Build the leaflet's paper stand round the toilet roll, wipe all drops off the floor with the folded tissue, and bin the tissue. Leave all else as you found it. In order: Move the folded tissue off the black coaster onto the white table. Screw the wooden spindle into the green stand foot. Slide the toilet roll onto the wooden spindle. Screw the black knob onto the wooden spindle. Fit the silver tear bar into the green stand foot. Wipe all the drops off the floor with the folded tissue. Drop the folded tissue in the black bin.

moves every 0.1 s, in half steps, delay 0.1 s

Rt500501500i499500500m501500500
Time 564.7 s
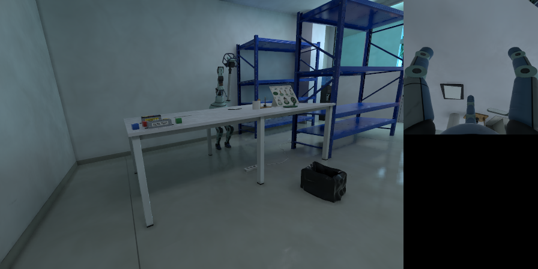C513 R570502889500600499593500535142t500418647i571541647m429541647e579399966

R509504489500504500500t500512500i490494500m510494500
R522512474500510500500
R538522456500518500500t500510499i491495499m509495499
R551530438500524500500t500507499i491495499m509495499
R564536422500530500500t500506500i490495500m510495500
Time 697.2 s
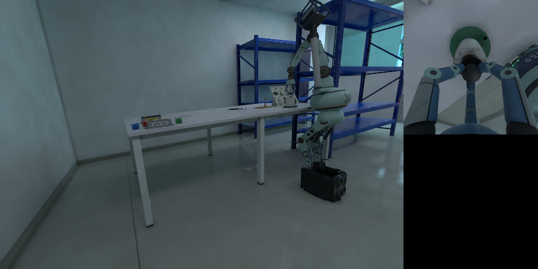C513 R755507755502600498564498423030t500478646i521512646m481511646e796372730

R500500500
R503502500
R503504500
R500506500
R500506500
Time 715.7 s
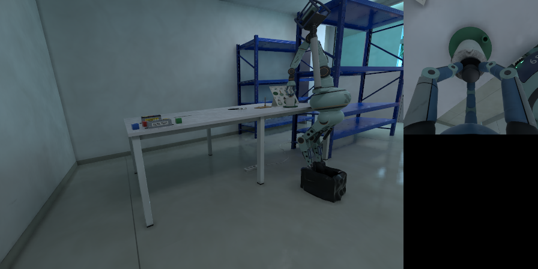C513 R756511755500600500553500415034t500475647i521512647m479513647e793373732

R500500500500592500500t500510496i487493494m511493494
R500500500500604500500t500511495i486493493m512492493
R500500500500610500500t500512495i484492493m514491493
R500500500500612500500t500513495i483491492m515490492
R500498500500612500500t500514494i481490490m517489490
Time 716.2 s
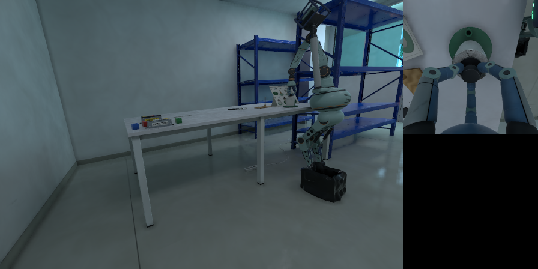C513 R756511755500600500461500408030t500477646i520511646m480512646e793373732

R500498500500610500500
R500500500500610500500
R500498500499610499500m517489491
R500498500499612499500
R500500500501612499500
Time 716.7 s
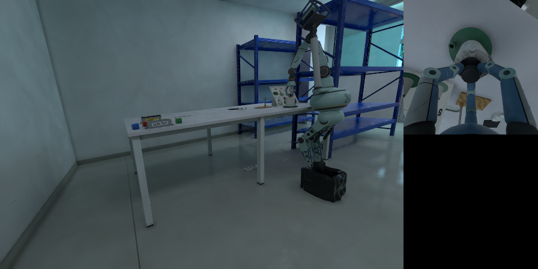C513 R756511755500600500401500486030t500477646i520511646m481512646e793373733

R500498500501610499500
R500498500500610500500
R500500500500612500500
R501498499500612500500i480491491m516489491
R500498500500610500500
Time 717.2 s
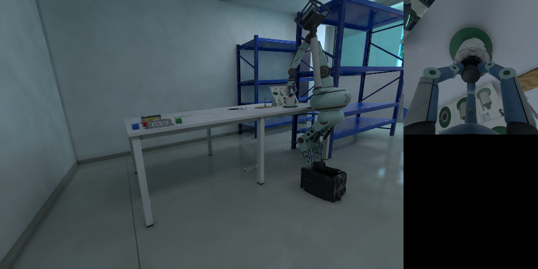C513 R756511755500600500438500578030t500477646i520511646m480512646e793373733

R500500500501612499500
R501498499501610499500
R501498499500610500500
R501500499500610500500
R500500500500610500500
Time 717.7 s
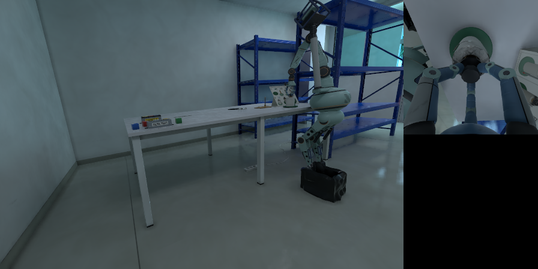C513 R755511755500600500535500594030t500477646i520512646m480512646e793373733

R501498499501612499500
R501498499501612499500
R501500499500610500500
R501500499500610500500
R500498500499606499500
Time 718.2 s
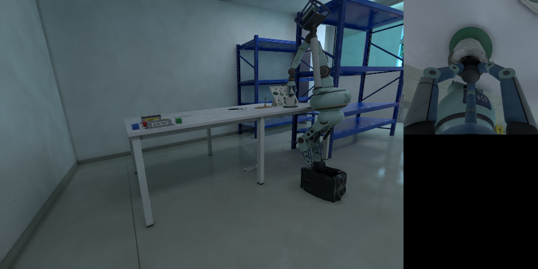C513 R756511755500600500598500518030t500477646i520511646m480512646e793373732

R500498500499596499500t500515494i480492490
R500500497500558500500
R500500497500522500500
hold
hold
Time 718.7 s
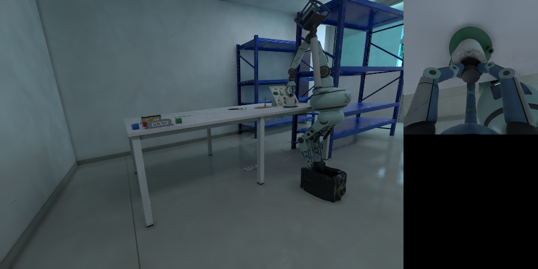C513 R756511755500600500596500471030t500477646i519512646m480512646e793373733

R501498499500496500500t500511495i485493493m513492494
R500498497500494500500t500504498i495498498m504497498
R500500497500490500500t500499500i501500500m499501500
R500500497500486500500t500497500i502501500m497502500
R500500497500480500500t500496500i503502500m497502500
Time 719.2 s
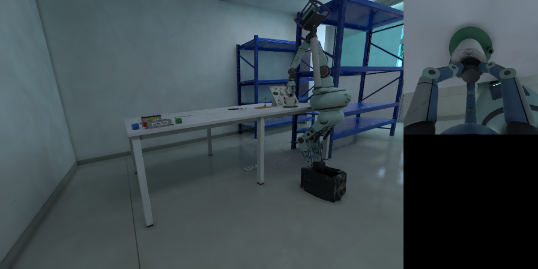C513 R756511755500600500597500478034t500475646i522513647m478513646e793373732

R500500500499470499500
R499500501500448500500t500499500
R499500501500428500500i502501500
R500500500500408500500t500499500m499500500
R500500500500396500500i501500500
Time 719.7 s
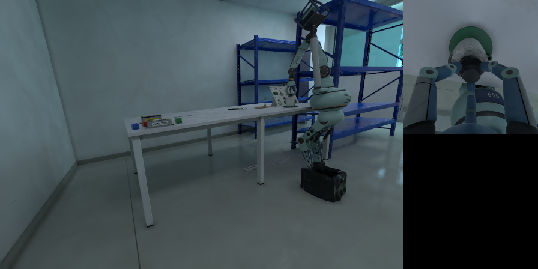C513 R755511755500600500595500532040t500472646i524515647m476514646e793373733

R500500500499390501500m499500500
R500500500499390501500
R500500500500390500500
R500500500500388500500
R500500500497388500500
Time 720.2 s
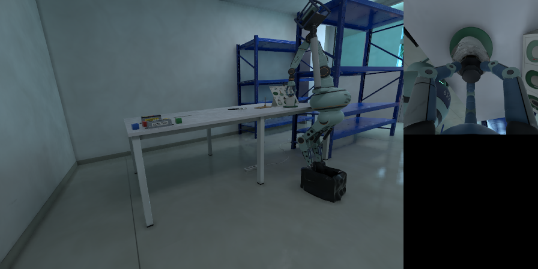C513 R755511755500600500521499598042t500471646i525515647m475514646e793373732

R500500500497388500500
R500500500500390500500
R500500500500390500500
R500500500499388501500
R500500500499388501500
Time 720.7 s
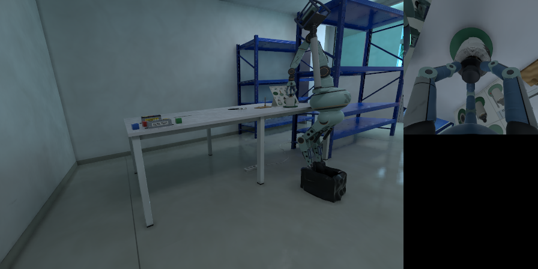C513 R755511755500600500427500568042t500471646i525515647m475514646e793373733

R500500500500388500500
R500500500500390500500
R500500500500390500500
R500500500500390500500
R500500500500390500500
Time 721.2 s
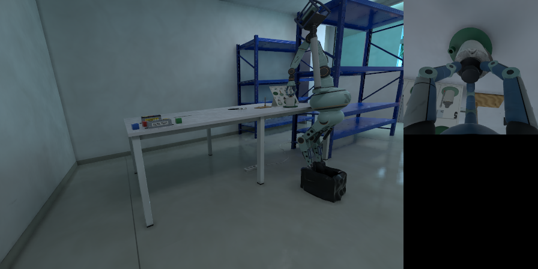C513 R755511755500600500404500471042t500471646i525515647m475514646e793373732

R500500500497388500500
R500500500497390500500
R500500500500390500500
R500500500501388501500
R500500500499390501500
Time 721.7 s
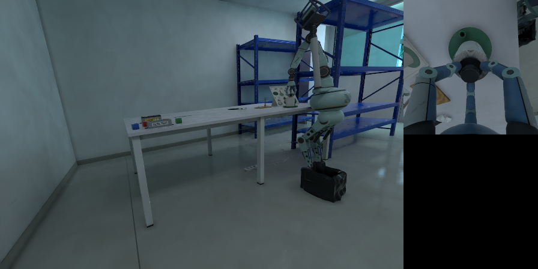C513 R755511755500600500476500403042t500471646i525515647m475514646e793373732

R501500501500388500500
R500500500500388500500
R500500500500394500500
R500500500499404501500
R500500500499438501500
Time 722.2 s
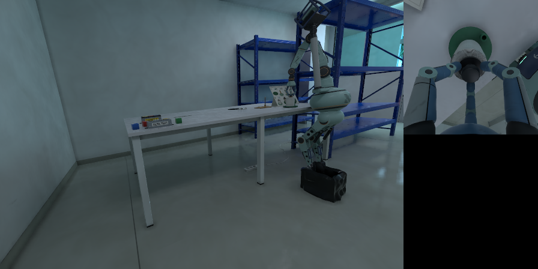C513 R756511755500600500568500427042t500471646i525515647m475514646e793373733

R500500500500476500500
hold
hold
R500500500500504500500t500504500i496497500m504498500
R500500500500506500500
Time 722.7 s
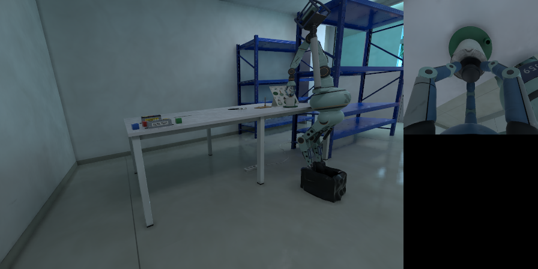C513 R755511755500600500575500434040t500472646i524514647m476514646e793373733

R500500500500508500500t500504500i495497500m504498500
R500500500500512500500t500504500i495497500m504498500
R500500500500520500500t500499500i500500499m504498500
R500500500500530500500t500501500i497499499m501499500
R501500501500550500500t500507497i489495495m507495496
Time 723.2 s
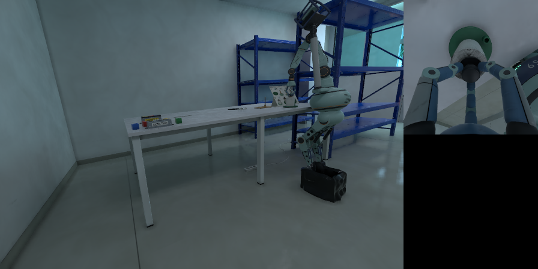C513 R756511755500600500563500423034t500474647i522512647m480513647e793373733

R501500501500572500500t500512495i484492493m512491493
R500500500500592500500m513491493
R500498500501604499500t500511496i485492493m514491493
R500498500501610499500t500513495i483491492m515490492
R500498500500612500500t500514494i482491491m517488491
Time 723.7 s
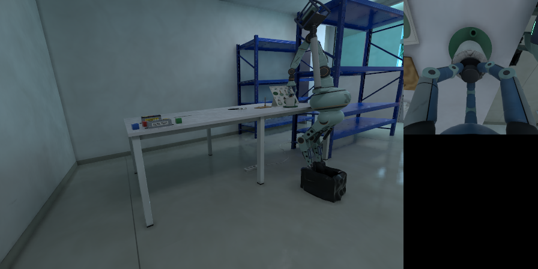C513 R756511755500600500484500401030t500476646i520511646m480512646e793373733

R500498500500612500500t500515494i481490490m518488490
R500498500500610500500
R500498500501610499500
R500498500501612499500
R500498500500610500500
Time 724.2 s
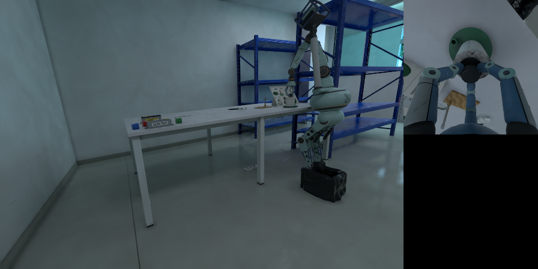C513 R755512755500600500407500464030t500476646i520511646m480512646e793373733

R500498500500610500500
R500498500500612500500
R500498500500612500500
R501498499500610500500
R501498499500610500500
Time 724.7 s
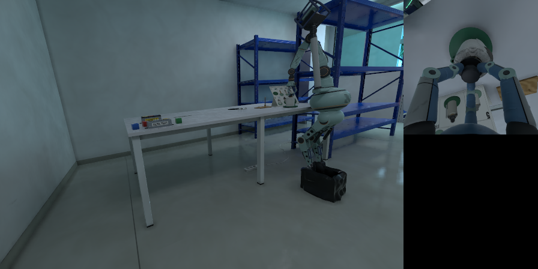C513 R755512755500600500421500562030t500477646i520511646m480512646e793373733

R500498500501612499500m518487490
R500498500501612499500
R501498499500612500500
R501498499500612500500
R500498500500612500500
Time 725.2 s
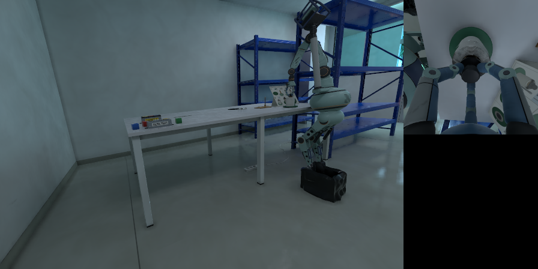C513 R756512755500600500514500599030t500477646i520511646m481512646e793373733

R500498500500612500500
R501498499501610499500
R500498497501610499500i481491491m517486490
R499498499500612500500
R500498500500610500500
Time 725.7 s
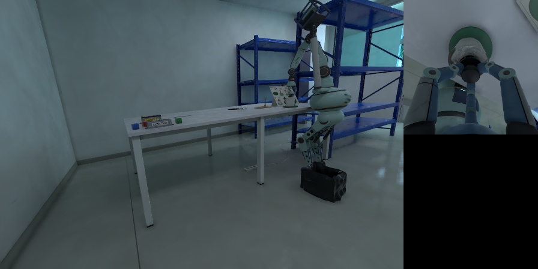C513 R756512755500600500592500539030t500477646i520511646m480512646e793373733

R500498500501610499500
R499498499501600499500
R499498499500562500500
hold
hold
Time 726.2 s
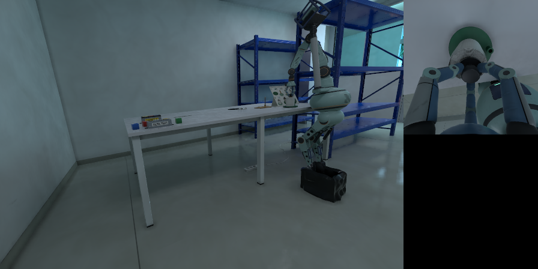C513 R756512755500600500596500471030t500477646i520511646m480512646e793373733

hold
R500498500500498500500t500507497i490495496m509493495
R499498499500494500500t500499500i499500500m501500500
R499498499500490500500t500498500i502501500m498501500
R499500499500488500500t500496500i503502500m497502500
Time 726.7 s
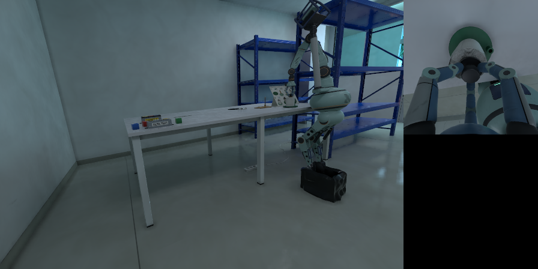C513 R756512755500600500597500475034t500475646i521513647m479513647e793373733

R500500500500480500500m497502500
R500500500500470500500t500498500m498501500
R500500500500450500500i502501500m498501500
R500500500500428500500
R500500500500408500500
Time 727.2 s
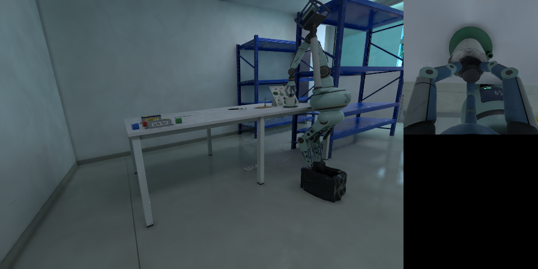C513 R755512755500600500599500514040t500472646i524514647m476514647e793373733

R500500500499396501500t500499500
R500500500499392501500
R500500500500390500500
R500500500500390500500
R500500500500388500500
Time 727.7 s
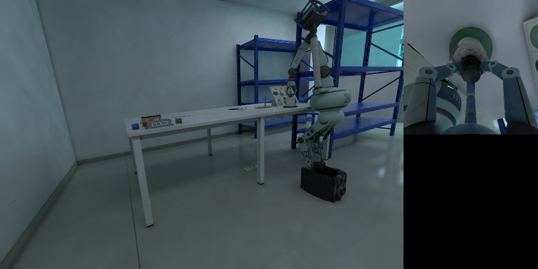C513 R755512755500600500541500591042t500471646i525515647m475515647e793373733

R500500500500390500500
R500500500500390500500
R500500500500388500500
R500500500499388499500
R500500500499390499500
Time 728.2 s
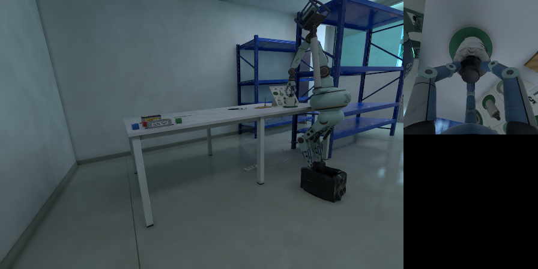C513 R755512755500600501443499582042t500471646i525515647m475515647e793373733

R500500500499388501500
R500500500499390501500
R500500500500394500500
R500500500500416500500
R500500500500442500500
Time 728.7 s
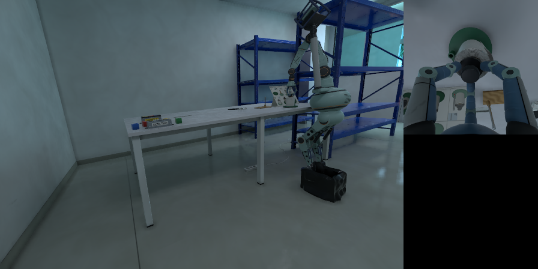C513 R755512755500600500400500501042t500471646i525515647m475515647e793373733

R500500500500470500500
hold
hold
R500500500500504500500t500504500i495497500m504497500
R501500501500506500500
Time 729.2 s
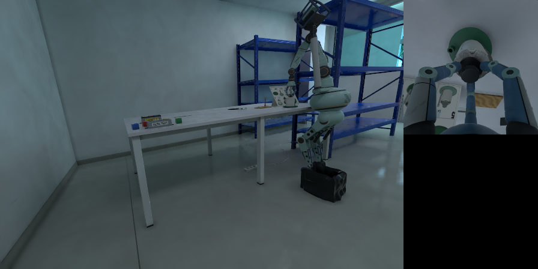C513 R755512755500600500401500488040t500472646i524514647m476514647e793373733

R501500501500508500500t500504500i495497500m504497500
R500500500501512499500t500504500i495497499m504498500
R500500500501520499500t500499500i498499499m501500500
R500500500499530499500t500509496i486492493m513492494
R500500500500550500500t500519491i475486485m524485485
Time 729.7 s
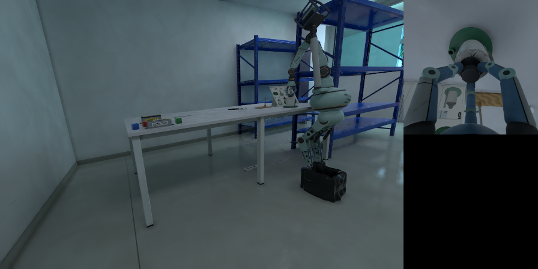C513 R755512755500600500400500504032t500475646i520511647m479513647e793373733

R501500501500572500500t500522489i471485482m528482482
R501498501500592500500t500521490
R500498500500604500500t500522489i470486481m528481481
R500498500501608499500t500524488i467485478m530480478
R501498499501610499500
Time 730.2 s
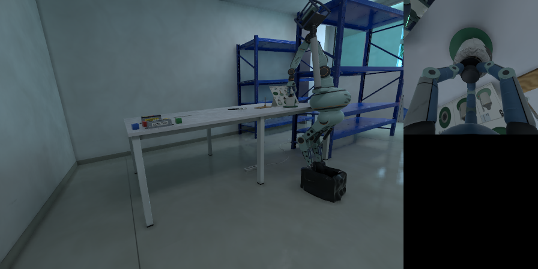C513 R755512755501600500438501578029t500477645i520510646m481513646e792374733

R501498499501610501500m530479478
R501498501501608501500t500523488
R501498501501586499500
R501498499501566499500
R501498499500556500500
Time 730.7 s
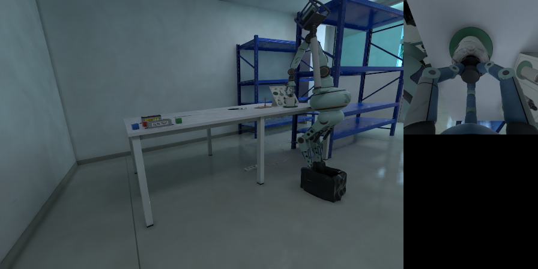C513 R755512755501600500519500598029t500478645i519510646m481513646e792374733

R501498499500552500500
R501498499501552499500
R501498499501552499500i467486478m529478478
R501498499500554500500
R501498499500554500500
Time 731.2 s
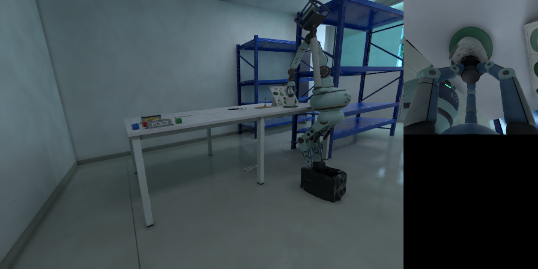C513 R755512755500600500564500577029t500478645i519510646m481513646e792374733

R501498499501554499500
R501498499501550499500
R501498499500540500500i465488478m528476478
R500498500500526500500
R500498500501520499500
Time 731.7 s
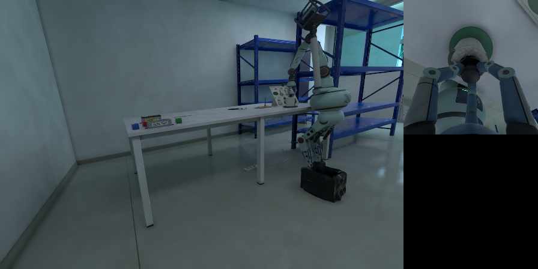C513 R756512755500600500588500548029t500478645i521508646m483514646e792374733

R500500500500498500500i464491478m526475478
Ri463492478m525473479
hold
hold
hold
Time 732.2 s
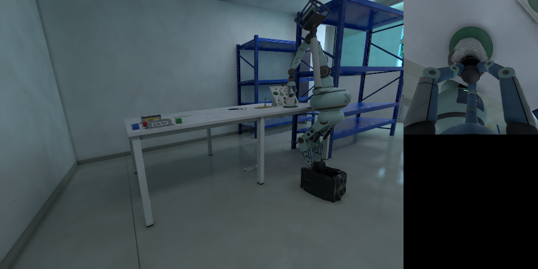C513 R756512755500600500587500549029t500478645i521509646m482514646e792374733

Rt500518492i471489484m523481484
Rt500506497i489498496m507492496
Rt500499500i501501500m499500500
Rt500497500i502502500m497501500
R500500500t500496500i503503500m496502500
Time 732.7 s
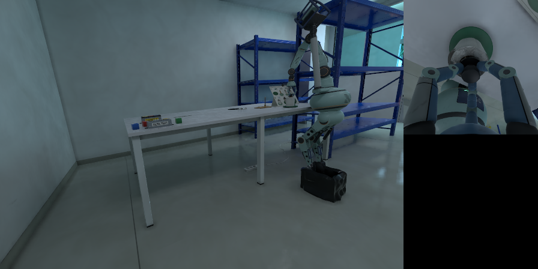C513 R756512755500600500587500549034t500475646i523510647m481515646e793373733

Rt500490501i508507500m490503500
Rt500492501i507507500m490502500
Ri504505500m493501500
Ri501502500
hold
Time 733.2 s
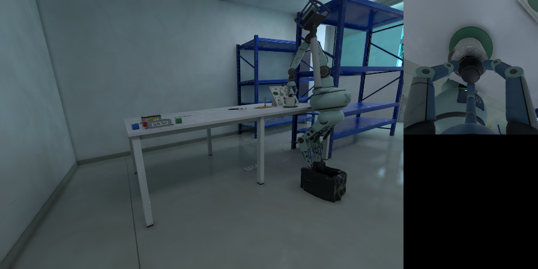C513 R756512755500600500587500548052t500466646i530517647m470517646e793373733

hold
hold
hold
R500498500
R500496500
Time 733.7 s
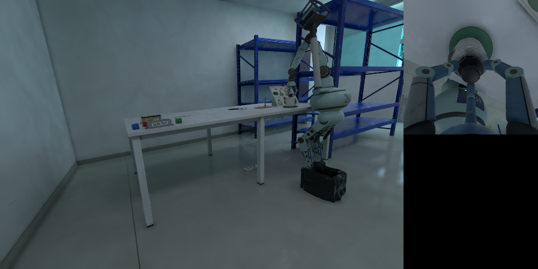C513 R756512755500600500588500548052t500466646i530517647m470517646e793373733

R497480503
R491462508500494500500
R481458518500472500500
R470466532497446500500
R456476544496428498500
